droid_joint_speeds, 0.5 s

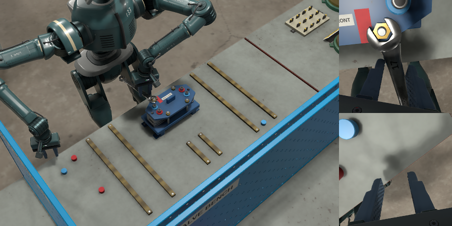R joints 63 104 -97 117 -100 58 43, 245 -490 849, 0 0 -100, -45 -89 0, 35. L joints 105 13 -112 119 94 -62 85, 301 -18 948, -2 -8 -100, -31 -95 8, 31. Torso joints 427. Base. Camera 1290 -696 2364, -47 39 -80, 64 77 0

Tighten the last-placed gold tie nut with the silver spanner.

[0.00, 0.00, -0.01, -0.02, 0.01, -0.02, -0.02, 0.68, -0.04, -0.05, 0.04, -0.04, -0.04, 0.14, 0.27, 1.00, 0.001, 0.001, 0.003, 0.006]
